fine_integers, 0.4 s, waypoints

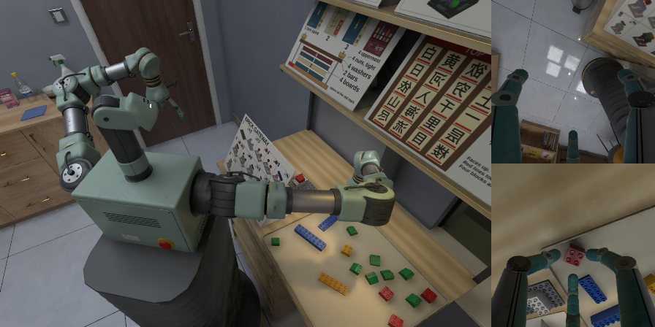R 349 -619 48, 0 1 -100, -97 26 0, 46, tips 0 -31 147, 27 16 146, -27 15 146. L 483 180 336, 0 0 -100, 0 -100 0, 142, tips 0 82 147, 71 -41 147, -71 -41 147. Base. Camera -359 -390 944, 69 20 -70, 20 -98 -8
34875,-61908,4762,-19119,24882,68,4559,0,-3054,14670,2682,1555,14649,-2675,1534,14644,48269,18045,33644,-31404,0,29,14210,0,8201,14657,7109,-4106,14653,-7107,-4108,14653,0,0,0

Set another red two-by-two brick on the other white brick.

34667,-62154,4759,-5430,30951,74,4555,0,-3046,14699,2698,1498,14656,-2682,1547,14639,48296,18035,33632,-31415,0,19,14210,0,8202,14656,7109,-4106,14653,-7107,-4108,14653,5,8,3
